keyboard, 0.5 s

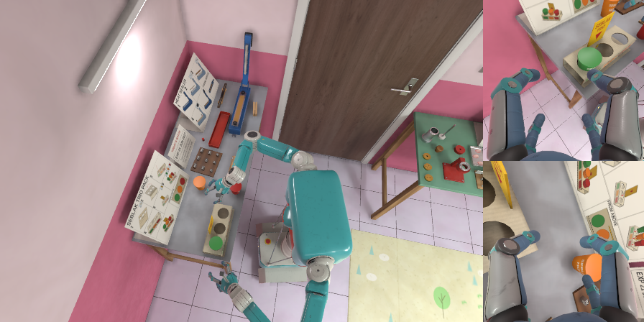R -146 1496 573, -61 77 -18, -29 -2 96, 90, tips 0 -51 123, 39 0 123, 0 52 124, -98 0 106. L -88 1467 163, -48 67 56, 23 -52 82, 90, tips 0 52 123, 51 0 123, 0 -52 123, -52 0 123. Base. Camera 1625, 1 89 46, 100 -1 0

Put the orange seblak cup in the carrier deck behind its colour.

R> a48 f1 w94
